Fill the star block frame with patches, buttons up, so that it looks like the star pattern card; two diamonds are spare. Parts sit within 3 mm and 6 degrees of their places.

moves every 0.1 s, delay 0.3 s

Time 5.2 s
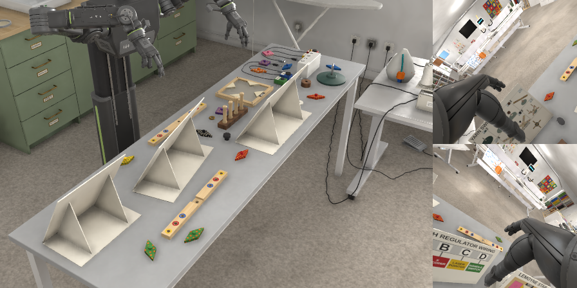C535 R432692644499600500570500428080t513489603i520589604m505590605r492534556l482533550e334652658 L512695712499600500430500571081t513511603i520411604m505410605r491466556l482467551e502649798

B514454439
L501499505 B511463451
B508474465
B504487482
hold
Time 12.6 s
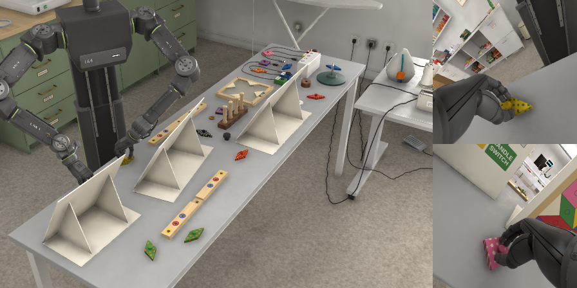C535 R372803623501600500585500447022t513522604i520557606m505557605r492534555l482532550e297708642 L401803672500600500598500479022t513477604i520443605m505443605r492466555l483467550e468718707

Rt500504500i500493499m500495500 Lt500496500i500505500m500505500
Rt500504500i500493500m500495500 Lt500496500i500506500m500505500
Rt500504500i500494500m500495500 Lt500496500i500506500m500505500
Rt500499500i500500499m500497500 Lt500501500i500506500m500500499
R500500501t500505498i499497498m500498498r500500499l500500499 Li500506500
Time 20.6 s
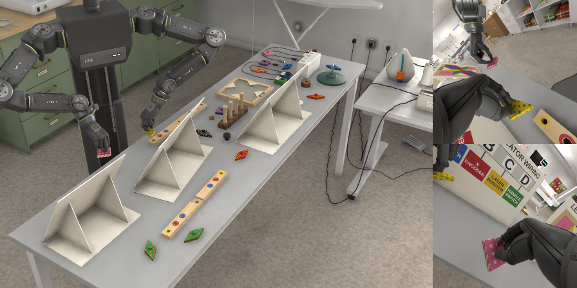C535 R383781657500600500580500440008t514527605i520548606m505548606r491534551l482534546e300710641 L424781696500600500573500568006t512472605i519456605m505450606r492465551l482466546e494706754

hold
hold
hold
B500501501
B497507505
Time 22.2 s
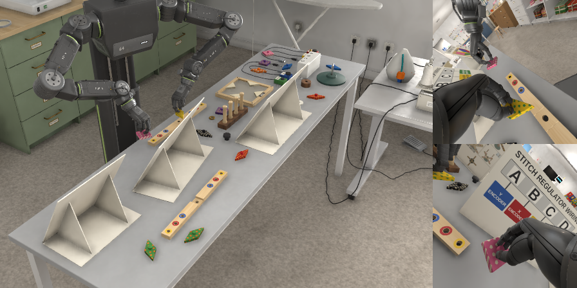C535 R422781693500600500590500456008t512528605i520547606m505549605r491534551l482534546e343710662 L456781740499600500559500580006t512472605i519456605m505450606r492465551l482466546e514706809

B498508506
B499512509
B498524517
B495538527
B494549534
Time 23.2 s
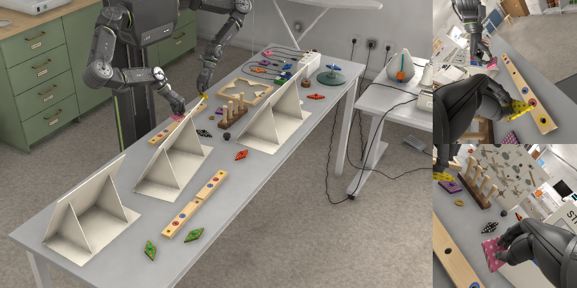C535 R460781734500600500596500474008t512528605i520547606m505549605r491534551l482534546e393710689 L484781785499600500543500590006t512472605i519456605m505450606r492465551l482466546e529706868

B495541529
B497529521
B499515511
hold
hold
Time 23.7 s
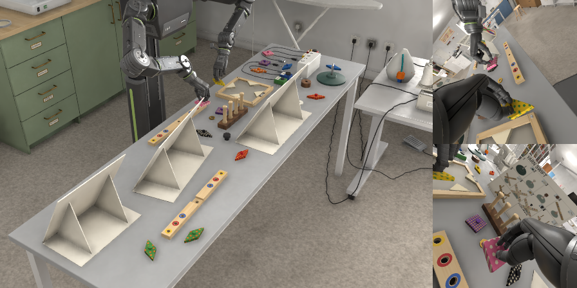C535 R482781761500600499599500485008t512528605i520547606m505549605r491534551l482534546e416710707 L499781815499600500532501595006t512472605i519456605m505450606r492465551l482466546e533706899

hold
hold
hold
hold
hold
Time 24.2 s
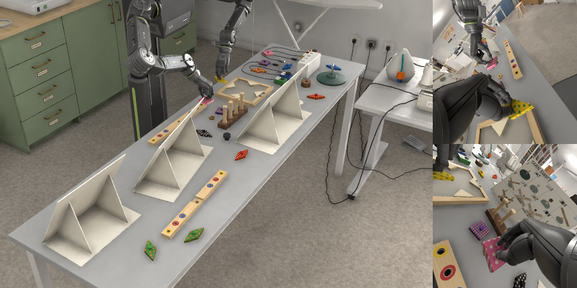C535 R484782764500600500599500487008t512528605i520547606m505549605r491534551l482534546e420710710 L501781818500600500530500595006t512472605i519456605m505450606r492465551l482466546e534706904

hold
hold
hold
hold
L504501503500496500500
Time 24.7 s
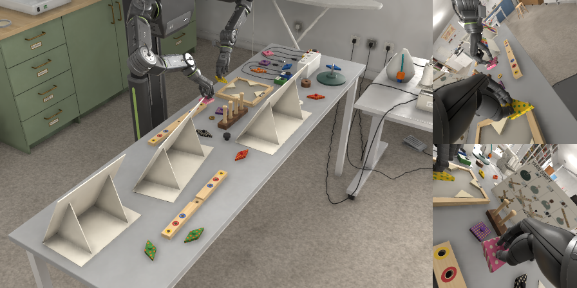C535 R485781765500600500599500487008t512528605i520547606m505549605r491534551l482534546e421710710 L501781819500600500530500595006t512472605i519456605m505450606r492465551l482466546e534706904

L508502504500491500500
L515503507500485499500
L519504508500482499500
Rt502506499 L522505510500479499500
L522506510500478500500
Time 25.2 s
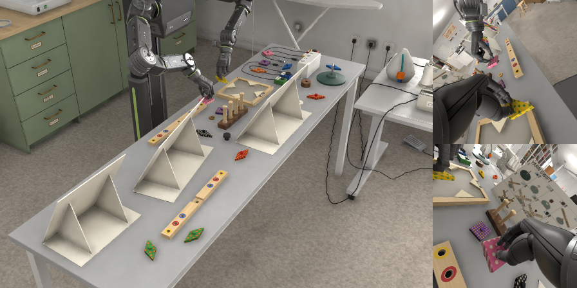C535 R485781765500600500599500487008t512528605i520547606m505549605r491534551l482534546e421710710 L503782820499600500526500596006t512472605i519456605m505450606r492465551l482466546e533706905

L523507511500477500500
L523508510499477500500
L522510510499477499500
L520511509500478499500
L517513508500479499500
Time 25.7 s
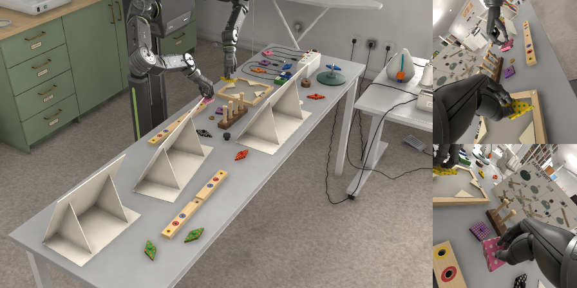C535 R485781765500600500599500487008t513528605i520548606m505549605r491534551l482534546e421710710 L511784823500600500497500600006t512472605i519456605m505450606r492465551l482466546e529708912

L514516506500481500500
L508519504500486500500
L504520502500491499500
L500515501
L499508501500498499500
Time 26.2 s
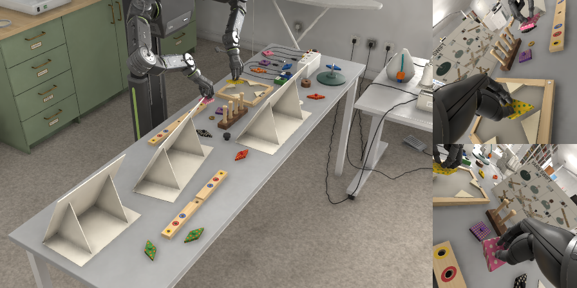C535 R485781765500600500599500487008t514528605i520548606m505549605r491534551l482534546e421710710 L520789827500600500466500594006t512472605i519456605m505450606r492465551l482466546e525711915

Rt500507498m500497499
L499500500
hold
hold
hold
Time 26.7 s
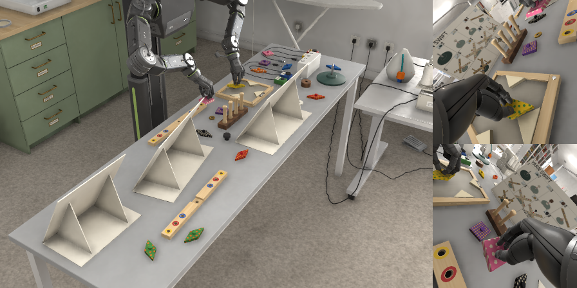C535 R485781765500600500599500487008t513528605i520548606m505549605r491534551l482534546e421710710 L521795827500600500459500591006t512472605i519456605m505450606r492465551l482466546e523715914

L497500498500503500500
L495499496500505500500
L496499496500505500500
L497499497
hold
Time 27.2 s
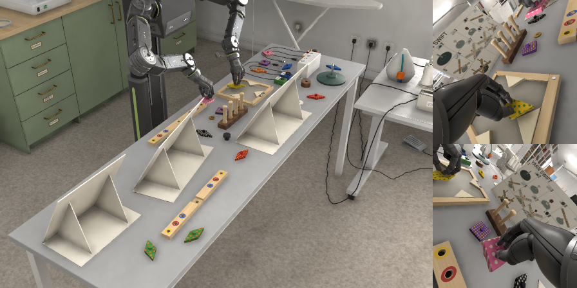C535 R485781765500600500599500487008t513528605i520548606m505549606r491534551l482534546e421710710 L521795827500600500461500592006t512472605i519456605m505450606r492465551l482466546e524715914

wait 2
L499500501
L499502501500501500500
L499504501t500493498
L499505500
L499506500500501500500
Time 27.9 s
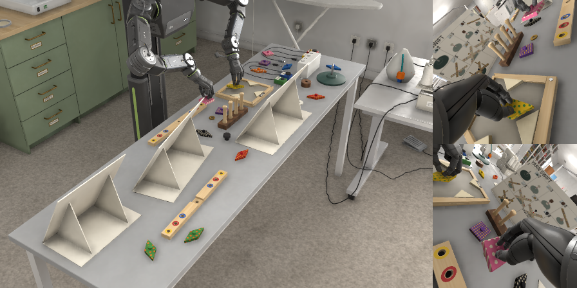C535 R485781765500600500599500487008t513528605i520548606m505549606r491534551l482534546e421710710 L520795826500600500463500593006t512472605i519456605m505450606r492465551l482466546e524715913

L499506500
L499507500
L499507500
L499507500
L499506500e502501496
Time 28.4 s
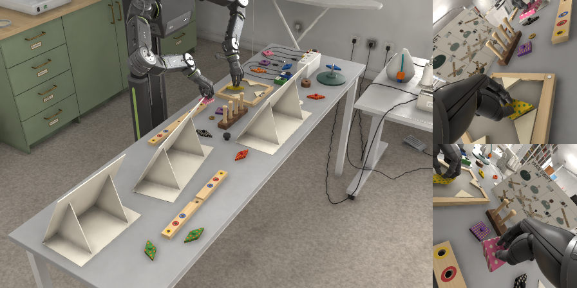C535 R485781765500600500599500487008t513528605i520548606m505549606r491534551l482534546e421710710 L520797826500600500465500594006t512472605i519456605m505450606r492465551l482466546e524716913

hold
hold
hold
hold
L499500501t500496499m500503499
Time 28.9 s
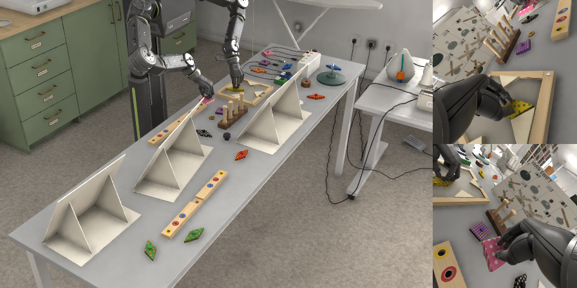C535 R485781765500600500599500487008t513528605i520548606m505549606r491534551l482534546e421710710 L520800826500600500465500594006t513472605i519456605m505450606r492465551l482466546e524717911

Lt500499500m500501500
Lt500501500i500499500m500499500
Lt500502500i500498500m500499500
Lt500502500i500497500m500498500
Lt500503500i500497500m500497500
Lt500504499i500492500m500495499r500500501l500500501
Lt500502499m500497499r500500502
Lt500501500m500499500l500500501
Lr500500502l500500501
R501500504 L499496500l500500501
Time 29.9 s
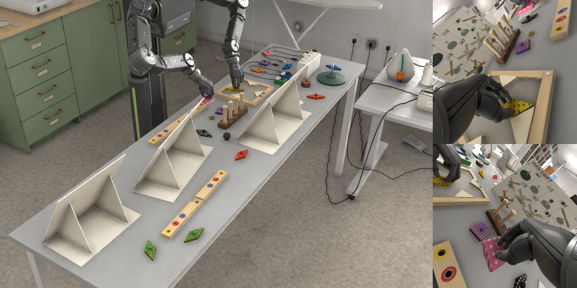C535 R485781765500600500599500487008t513528605i520548606m505549606r491534551l482534546e421710710 L520800826500600500465500594014t513475605i519451605m505446606r492465551l482466546e524717911

R505500514500499500500 L499485500500499500500r500500502l500500501
R511502526500497500500 L502474503500496500500t500504500i500495501m500496500l500500501
R518503541500495500500 L509468509500489500500
R523504553500494500500e551522524 L517470517500482500500i500496500r500501501l501501502
R526504560500493500500e557523531 L524476524500477500500
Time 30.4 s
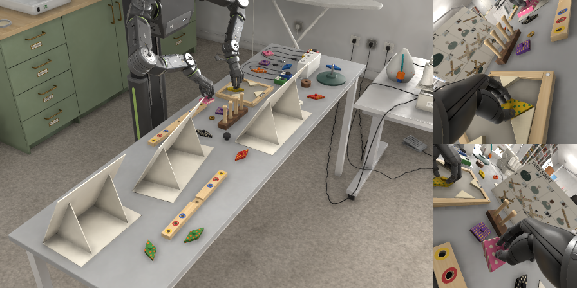C535 R486782767500600500599500488008t513528605i520548606m505549606r491534551l482534546e424712711 L520797826500600500464500593019t513477605i519446605m505445606r492466554l481466548e524715912

R527503562500493500500e556522536 L528484529500476500500l501500501
R527503562500493500500e552521540 L531490531500476500500
R527504561500493499500e548518544 L532494531500476500500
R527505561500493499500e544516547 L533496531500475500500
R526507559501494499500e538515548 L532498532500475499500l500501500
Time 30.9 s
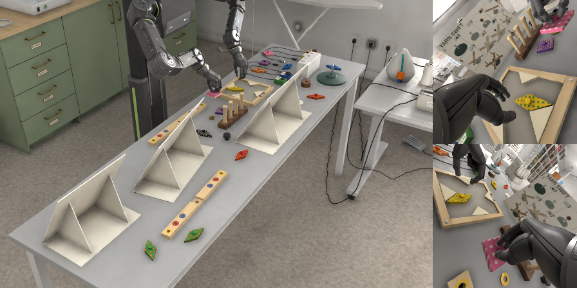C535 R495783787499600500600501496008t513528605i520548606m505549606r491534551l482534546e442720720 L527787833500600500443500582027t512480605i520441605m505441606r492466556l482467550e522709919

R524513555501494499500e531515547 L532499532500475499500
R519519546501495499500e522514541 L532499532500476499500
R512524530500496499500 L533499531501476500500
R505524514 L533499531501476500500
R501517504 L532499531501475500500
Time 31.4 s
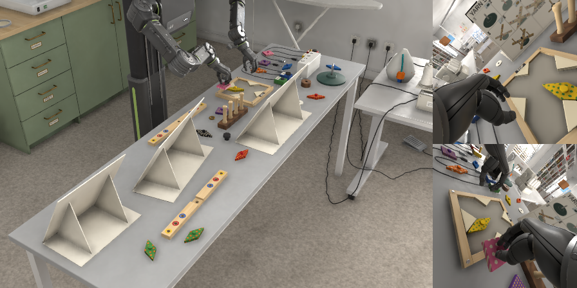C535 R507787812500600500600500505008t513528605i520548606m505549606r491534551l482534546e460727740 L541786846500600500418500557027t512480605i520441605m505441606r492466556l482467550e520703925

R499509499501499500500 L532499531500475499500
L532499532500475499500
L532499532500476499500
R499499500 L532499532501476499500
L532499532501476500500
